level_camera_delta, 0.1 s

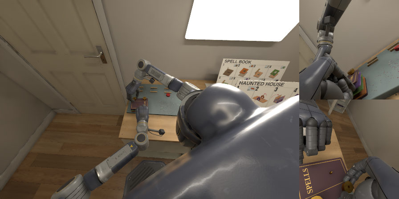R -105 560 450, 1 100 0, -74 1 -67, 17, tips 15 32 124, 23 64 125, 6 65 125, -10 40 64, -21 39 58. L -27 575 364, -2 73 68, 2 68 -73, 0, tips 21 -44 80, 18 -47 124, 6 -43 74, -10 -40 66, -22 -39 60. Base. Head -41 52. Camera 627, 0 79 62, 100 0 0

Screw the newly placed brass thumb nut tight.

R500500499500551501483t501508498i500496499m500495498r500500497l501500497 L500500500500500500501t500500500i500499500m500500500r500500500l500500501 B500500500 E500500
